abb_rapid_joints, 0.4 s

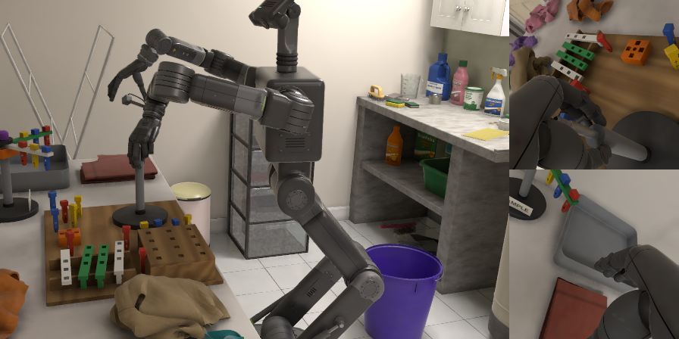R joints 101 65 -79 107 -105 80 -138, 499 -316 1125, 0 0 -100, 100 0 0, 96, tips 15 -12 123, 21 106 124, 4 106 125, -13 107 122, -28 104 102. L joints 107 5 -108 93 87 -105 152, 444 29 995, 2 -1 -100, -39 -92 0, 18, tips 15 -30 124, 24 -63 125, 6 -63 125, -10 -43 56, -22 -42 51. Torso joints 315. Base. Camera 324 1787 1542, -12 -94 -30, -99 12 4
T_ROB_R: MoveAbsJ [101.2,65.0,-78.7,106.6,-104.8,80.3,-138.3], vmax, fine, tool0;
T_ROB_R: g_MoveTo 96.0;
T_ROB_R: Set_thumb [15.0,-12.0,123.1];
T_ROB_R: Set_index [21.1,105.6,124.2];
T_ROB_R: Set_middle [4.0,106.3,125.3];
T_ROB_R: Set_ring [-12.5,106.7,121.6];
T_ROB_R: Set_little [-28.1,104.4,102.2];
T_ROB_L: MoveAbsJ [106.7,4.5,-108.1,93.4,86.5,-105.0,151.9], vmax, fine, tool0;
T_ROB_L: g_MoveTo 18.2;
T_ROB_L: Set_thumb [15.4,-29.7,124.4];
T_ROB_L: Set_index [23.8,-62.6,125.5];
T_ROB_L: Set_middle [5.8,-63.3,125.1];
T_ROB_L: Set_ring [-10.1,-43.1,55.6];
T_ROB_L: Set_little [-21.9,-41.7,50.8];
Set_torso [315.0];
Set_base [0.0,0.0,0.0];

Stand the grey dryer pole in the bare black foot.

T_ROB_R: MoveAbsJ [101.0,65.0,-78.7,106.7,-104.9,80.2,-138.1], vmax, fine, tool0;
T_ROB_R: Set_thumb [14.9,-12.0,123.1];
T_ROB_L: MoveAbsJ [108.9,11.4,-109.2,106.3,74.1,-94.7,132.0], vmax, fine, tool0;
T_ROB_L: g_MoveTo 3.5;
T_ROB_L: Set_thumb [17.0,-51.2,117.2];
T_ROB_L: Set_index [21.8,-51.4,121.6];
T_ROB_L: Set_middle [5.5,-54.6,121.4];
T_ROB_L: Set_ring [-10.5,-42.6,55.7];
T_ROB_L: Set_little [-21.5,-41.6,50.8];
Set_torso [316.1];
Set_base [0.0,0.1,0.0];
